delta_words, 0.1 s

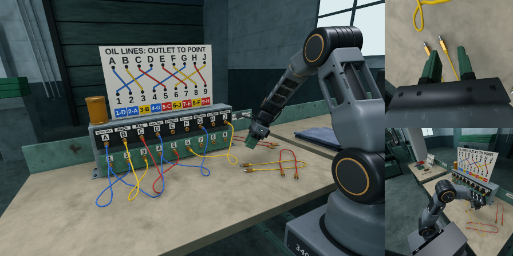R 238 348 814, -43 90 4, 13 1 99, 31. Base. Camera 452, -2 30 95, 100 5 0

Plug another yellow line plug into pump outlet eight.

R right 6 down 35 near 17 ccw 10 B500500500
